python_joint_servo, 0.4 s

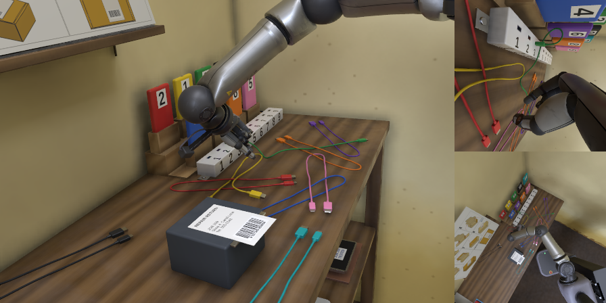R joints 88 80 57 81 68 100 -82, 261 -531 71, -61 16 -78, -27 -96 1, 11, tips 12 23 104, 13 56 105, 5 37 63, -8 34 56. Torso joints 825. Base. Camera 561 257 419, -28 -88 -38, -94 33 -8
arm.servo_j([1.529, 1.395, 1.002, 1.413, 1.184, 1.751, -1.430])
arm.gripper.move(0.011)
arm.move_thumb(0.012, 0.023, 0.104)
arm.move_index(0.013, 0.056, 0.105)
arm.move_middle(0.005, 0.037, 0.063)
arm.move_ring(-0.008, 0.034, 0.056)
torso.move(0.825)
base.move(0.000, 0.000, 0.000)

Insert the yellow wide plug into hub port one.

arm.servo_j([1.441, 1.227, 1.028, 1.189, 1.529, 1.838, -1.246])
arm.move_thumb(0.012, 0.022, 0.104)
